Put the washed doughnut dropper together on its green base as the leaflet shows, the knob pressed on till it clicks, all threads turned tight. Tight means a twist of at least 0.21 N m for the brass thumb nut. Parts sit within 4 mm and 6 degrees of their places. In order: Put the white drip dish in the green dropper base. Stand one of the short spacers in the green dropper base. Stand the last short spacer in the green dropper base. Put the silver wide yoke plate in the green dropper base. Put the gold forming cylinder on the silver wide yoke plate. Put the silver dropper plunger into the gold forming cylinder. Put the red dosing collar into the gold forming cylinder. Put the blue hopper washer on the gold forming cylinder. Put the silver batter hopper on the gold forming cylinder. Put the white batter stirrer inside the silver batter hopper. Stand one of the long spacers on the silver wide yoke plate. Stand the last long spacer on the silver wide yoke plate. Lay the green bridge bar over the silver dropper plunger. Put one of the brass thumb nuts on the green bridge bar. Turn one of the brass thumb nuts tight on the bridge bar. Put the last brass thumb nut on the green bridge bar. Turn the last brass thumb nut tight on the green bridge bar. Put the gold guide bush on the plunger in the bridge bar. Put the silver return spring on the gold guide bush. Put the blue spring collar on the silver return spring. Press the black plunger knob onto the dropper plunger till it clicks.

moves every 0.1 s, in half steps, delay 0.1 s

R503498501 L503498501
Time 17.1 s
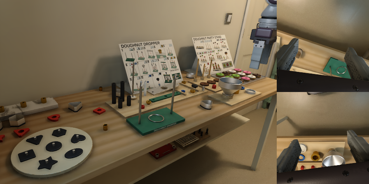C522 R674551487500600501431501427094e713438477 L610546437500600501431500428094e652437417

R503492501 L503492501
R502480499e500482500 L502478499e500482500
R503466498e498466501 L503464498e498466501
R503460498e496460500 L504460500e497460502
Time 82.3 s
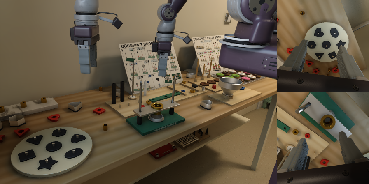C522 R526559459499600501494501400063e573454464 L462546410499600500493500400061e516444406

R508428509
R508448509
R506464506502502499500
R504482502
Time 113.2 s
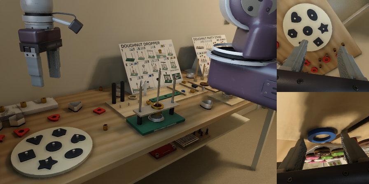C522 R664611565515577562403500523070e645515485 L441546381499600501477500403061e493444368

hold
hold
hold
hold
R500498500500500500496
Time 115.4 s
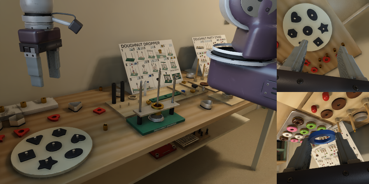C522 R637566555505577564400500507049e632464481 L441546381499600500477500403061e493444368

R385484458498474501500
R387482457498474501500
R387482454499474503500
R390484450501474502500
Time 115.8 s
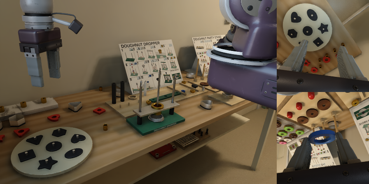C522 R612563545493577564401500489049e620457477 L441546381499600500477500403061e493444368

R393484444500472500500
R396484437498472501500
R401482430499472503500
R405482425501472502500
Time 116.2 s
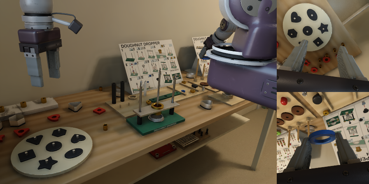C522 R589559533481577561405500470049e608452471 L441546380499600500477500403061e493444368

R409484420498472501500
R413484415498470501500
R417486410498470501500
R422486407498470501500
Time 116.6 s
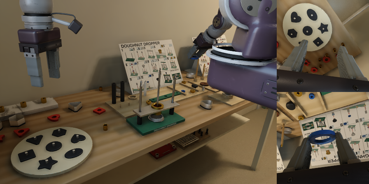C522 R569556515469577556413500451049e599447462 L441546380499600501477500403061e493444368

R423486404499468503500
R423486404499468503500
R424486403500468500500
R424486403500468500500
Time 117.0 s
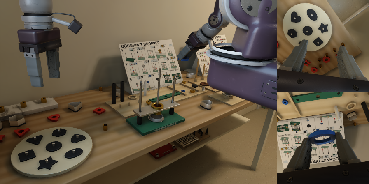C522 R552553495457577548426500433049e591444452 L441546380499600501477500403061e493444368

R424486403498466501500
R424484403498466501500
R429484407498468501500
R435486413498470501500
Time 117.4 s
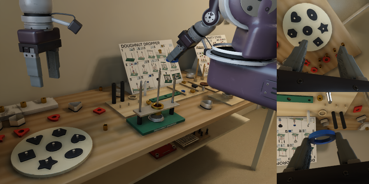C522 R535550474448577537443501418049e584441440 L441546380499600501477500403061e493444368

R445488426498474501500
R454492439498478501500
R470504459498486501500
R484514477499492503500
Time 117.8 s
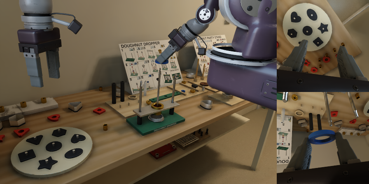C522 R523548457442577526460500409049e580440432 L441546380499600501477500403061e493444368

R494512490
hold
hold
hold
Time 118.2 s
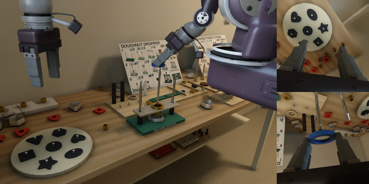C522 R520550454440576524463500407049e578442432 L441546380499600501477500403061e493444368

R503498498
R503498498
R512498497
R518498496
R515498498
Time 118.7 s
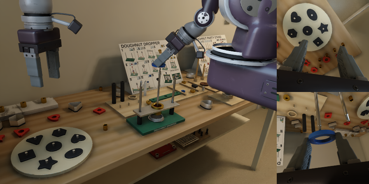C522 R521550454440577524463500407049e578442431 L441546380499600501477500403061e493444368

hold
hold
R502498499
R502502499
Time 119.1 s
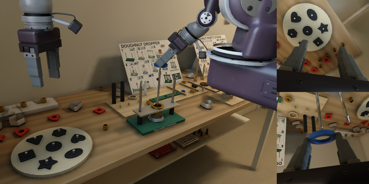C522 R523550454440577524463500407049e579442431 L441546380499600501477500403061e493444368

R503516498
R504534500
R503546501
R503550501
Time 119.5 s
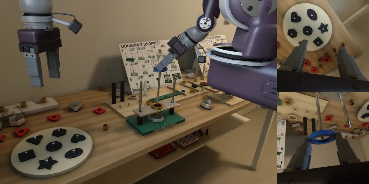C522 R523556454440577524463500407049e576445432 L441546380499600501477500403061e493444368

R504552500
R504552500
R503550498
R503550498
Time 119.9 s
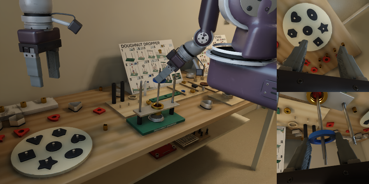C522 R522568454440577524463500407049e570455435 L441546380499600501477500403061e493444368

R504552500
R504552500
R504552500e476550510 Le498504501
R504552500
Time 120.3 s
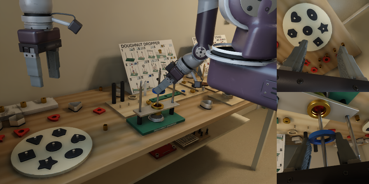C522 R522580454440577524463499407049e566467437 L441546380499600501477500403061e493444368

R502550499
R503548498
R504538500
R504526500
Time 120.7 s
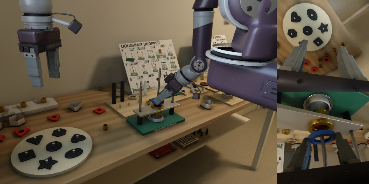C522 R522591454440577524463499407049e562478438 L441546380499600501477500403061e494444368

R504512500
R503502498
R502498499
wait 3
R503498501
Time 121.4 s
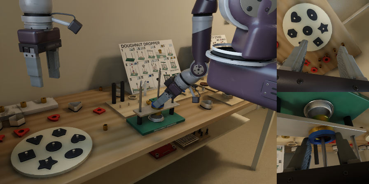C522 R522594454440577524463499407049e561482439 L441546380499600501477500403061e494444368

hold
hold
R503498501
R503498501500500500517
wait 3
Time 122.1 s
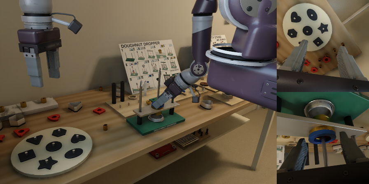C522 R522594454440577524463499407066e561482439 L441546380499600501477500403061e494444368

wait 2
R519474493
R537450487501500497500
R538434486496500486500
R530420488488500472497
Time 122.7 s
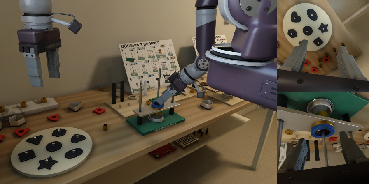C522 R527587452442578523463500407066e563476438 L441546380499600501477500403061e493444368

R526406489483500461500
R527396491481500453500
R526392489478500453500
R526396489480500456497
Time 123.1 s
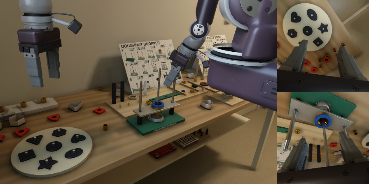C522 R533566450468594513463500407063e571450435 L441546380499600501477500403061e493444368

R524408493483500461500
R520424495485500464500
R515446493489500474500
R511464495491502482500
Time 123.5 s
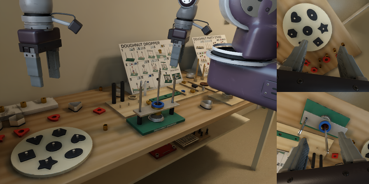C522 R538547449494600503463501407060e579436431 L441546380499600501477500403061e493444368

R508480498
R504494500498500497500
hold
hold
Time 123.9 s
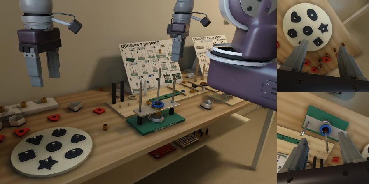C522 R539544449500600500462500407060e580435431 L441546380499600501477500403061e493444368

hold
B506495505
B517486512
B529478520
B538471526
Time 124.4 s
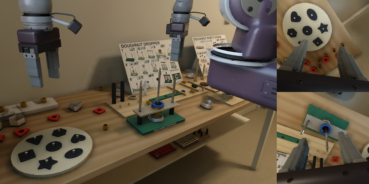C522 R537544450500600501464501407060e579435435 L441546380499600501478501402061e494444370

B543467530
B544466532
B542468530
R501496490 B536472526
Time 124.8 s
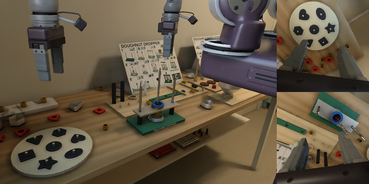C522 R531544470500600500472500404060e573435456 L441546392498600500487500401061e494444384

B527480519
B515488511
hold
hold
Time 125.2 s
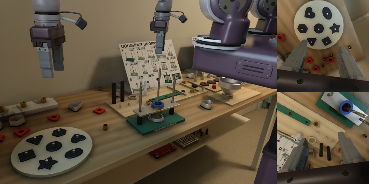C522 R524544481500600500478500402060e569435469 L439546397499600500493500400061e494444392

hold
hold
hold
hold
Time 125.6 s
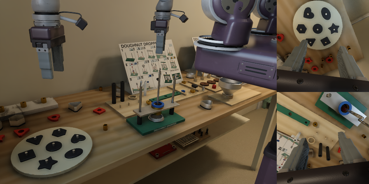C522 R525544479500600501478501402060e568435469 L440546395499600501493501400061e493444392

hold
hold
hold
hold
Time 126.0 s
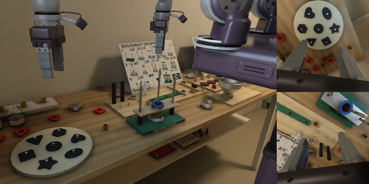C522 R525544480500600500478500402060e568435469 L440546396499600500493500400061e493444393

R517490508500504500500
R534486517500508500495
R557502528500514500500
R579522536500520500496
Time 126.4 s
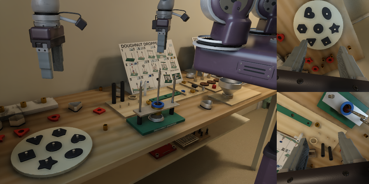C522 R528543481500600500475500403055e571433470 L439546396499600500493500400061e493444393

R595534545500526500500
R605538548500530500496
R608540551502534499500
R608540551502540499496
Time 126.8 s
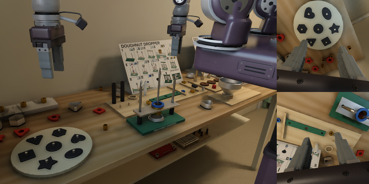C522 R547550491500600499458499409047e577432477 L440546396499600500493500400061e493444393

R608540551502544499500
R608540551502546499496
R608540551502550499500
R611542552501552497496
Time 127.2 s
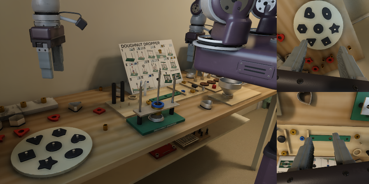C522 R569559502499600499431499427039e584435490 L440546396499600500493500400061e493444393

R611542552501554497500e565536564 Le500498500
R608540551502556499496e577538554 Le500498500
R607538549502556499500e580538550 Le500498500
R602536548502550499500
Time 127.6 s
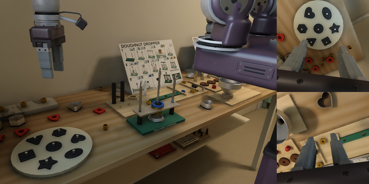C522 R592568513500600499408500461031e597443504 L440546396499600500493500400061e493444393

R589534542500544500500
R573528535500536500497
R548528525503522501500
R527528514503512501500
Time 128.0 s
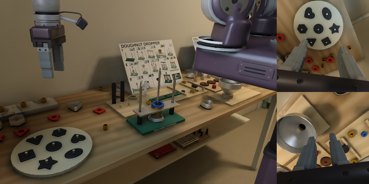C522 R611576523500600499400500493028e612450514 L440546396499600500493500400061e493444393

R513516506
hold
R502500499
hold
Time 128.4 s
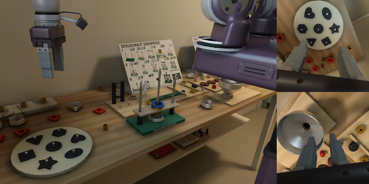C522 R615580525500600500400500499028e615454516 L440546396499600500493500400061e493444393

R502502499500500500493
R500520500e497520523 Le500502500
R500542500500500500495e494540536
R500550500e498548534
R500546500
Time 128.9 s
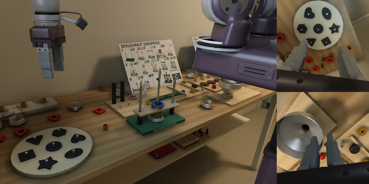C522 R614585525500600500400500499018e615459521 L440546396499600500493500400061e493444393

R502534499
R502522496
R501510497
hold
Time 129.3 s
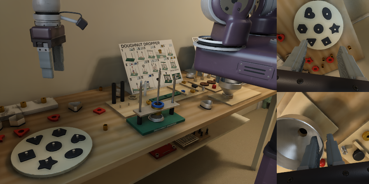C522 R614593525500600500400500499018e615467525 L440546396498600500493500400061e493444393

hold
R502498499500500500482
hold
hold
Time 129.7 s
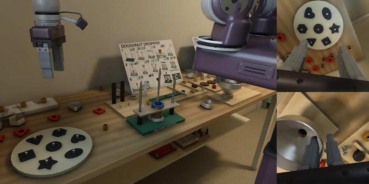C522 R614594525500600500400500499018e615467525 L440546396499600500493500400061e493444393

hold
hold
hold
hold
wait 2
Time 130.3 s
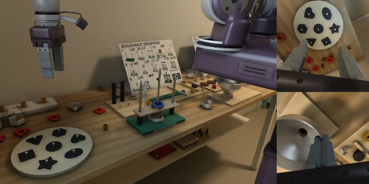C522 R614593525500600500400500499004e615467525 L440546396499600500493500400061e493444393

hold
R501500497
hold
hold
hold
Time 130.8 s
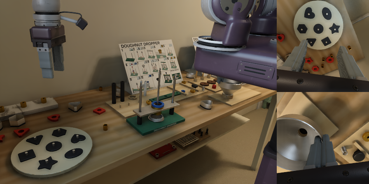C522 R614593525500600500400500499004e614467525 L440546396498600500493500400061e493444393

R502478499
R501450497
R493420493493496500500
R480404482486490499500e481410465 Le500502500
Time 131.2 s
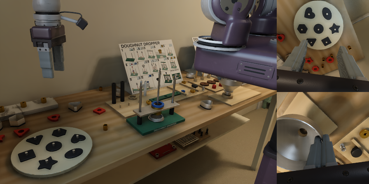C522 R614586524500600499400500498004e615462523 L440546397498600500493500400061e493444393

R454410463483476499500
R429428449483462499500
R414444440485452498500
R408454434486446497500
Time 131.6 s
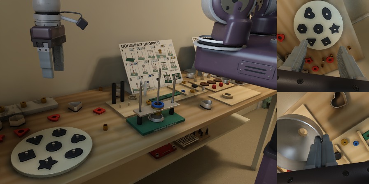C522 R602568516504599488403501477004e606445513 L440546396498600500493500400061e493444393

R408460434486442497500
R410460433488440496500
R410460433492440498500
R411460430493442500500
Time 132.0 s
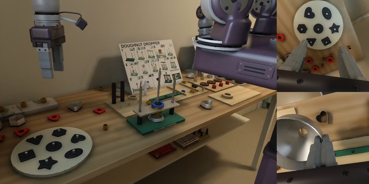C522 R582559501515598485422502438004e588438498 L440546396498600500493500400061e493444393

R412458429496444500500
R416458427498446501500
R416458425498448504500
R419458421500450507500
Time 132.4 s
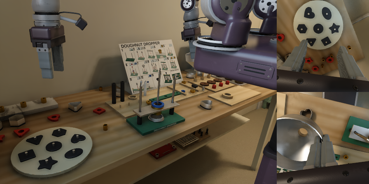C522 R563551485521597491454502411004e578433480 L440546396498600500493500400061e493444393

R424458418499452510500
R426456414500456512500
R429456410499458514500
R430456409499460517500
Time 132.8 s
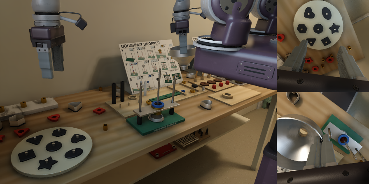C522 R547541467516599499487501401004e576429464 L440546396499600500493500400061e493444393

R433456410499464517500
R438458414499468517500
R447464425498476515500
R457472437497482511500
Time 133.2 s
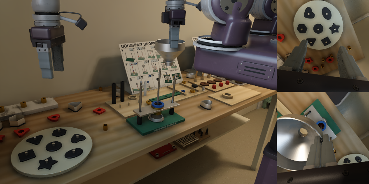C522 R533532448504600502513502401004e578427454 L440546396499600500493500400061e493444393

R469490458497486507500
R483506475498492504500
R493508488
R500502496
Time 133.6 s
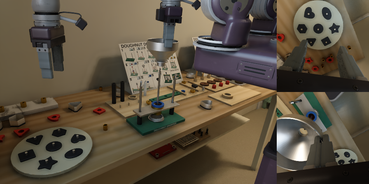C522 R527532440500600501521500402004e577428450 L440546396499600500493500400061e493444393

hold
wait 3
R504496502
hold
hold
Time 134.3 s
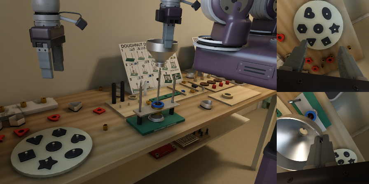C522 R527532440500600500521500402004e576428450 L440546396499600500493500400061e493444393

hold
R505516501503498501500
R507536503
R504548502
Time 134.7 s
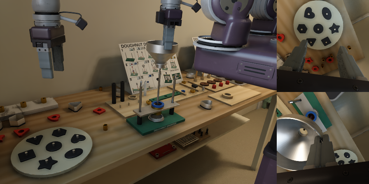C522 R527535440500600501522501402004e576429449 L440546396499600500493500400061e493444393

R504554502
R503554501
R505554501
R504554500
